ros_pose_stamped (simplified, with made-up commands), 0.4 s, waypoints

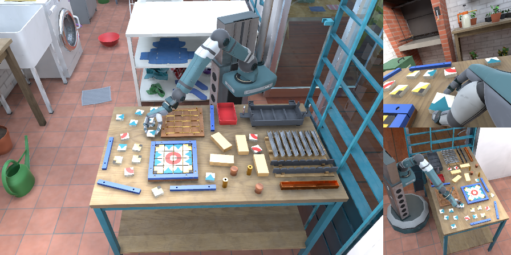R 271 -693 31, 68 -44 -60, -54 -84 0, 22, tips 15 21 124, 16 72 125, 6 44 65. Base. Camera 1301 -932 1067, -65 29 -70, 41 91 0
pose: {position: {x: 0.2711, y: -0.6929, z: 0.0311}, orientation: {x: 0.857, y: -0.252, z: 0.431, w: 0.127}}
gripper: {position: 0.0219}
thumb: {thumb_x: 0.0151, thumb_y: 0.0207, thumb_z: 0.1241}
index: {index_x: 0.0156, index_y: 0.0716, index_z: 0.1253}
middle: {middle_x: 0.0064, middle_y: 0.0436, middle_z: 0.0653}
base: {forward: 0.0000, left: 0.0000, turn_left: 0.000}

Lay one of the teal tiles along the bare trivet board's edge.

pose: {position: {x: 0.2615, y: -0.5402, z: 0.0705}, orientation: {x: 0.892, y: -0.215, z: 0.386, w: 0.097}}
gripper: {position: 0.0075}
thumb: {thumb_x: 0.0160, thumb_y: 0.0265, thumb_z: 0.1234}
index: {index_x: 0.0161, index_y: 0.0658, index_z: 0.1244}
middle: {middle_x: 0.0064, middle_y: 0.0436, middle_z: 0.0651}
